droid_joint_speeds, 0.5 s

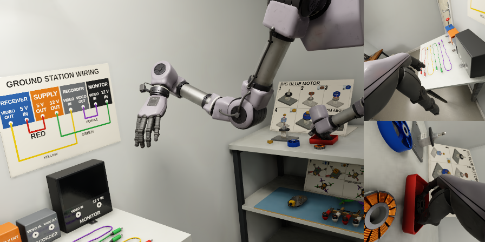R joints -20 18 79 -46 -57 57, 273 -546 20, -30 -56 -77, 82 -57 9, 31, tips 14 13 124, 23 73 126, 5 45 63, -12 43 56, -28 40 50. L joints 24 1 89 -40 -115 93, 485 385 253, 9 3 -100, 33 -95 0, 96, tips 15 12 123, 26 -105 124, 5 -106 125, -16 -106 122, -40 -102 103. Torso joints 805. Base. Camera -362 1111 516, 68 -71 -19, -74 -67 -12

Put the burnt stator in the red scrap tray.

[-0.16, 0.08, 0.36, 0.15, -0.08, -0.20, 0.54, 0.002, -0.020, 0.000, 0.003, 0.027, 0.000, 0.000, -0.004, 0.014, 0.000, -0.002, 0.011, -0.001, -0.001, 0.007, 0.00, 0.00, 0.00, 0.00, 0.00, 0.00, 0.00, 0.000, 0.000, 0.000, 0.000, 0.000, 0.000, 0.000, 0.000, 0.000, 0.000, 0.000, 0.000, 0.000, 0.000, 0.000, 0.000, 0.000, 0.000, 0.000]
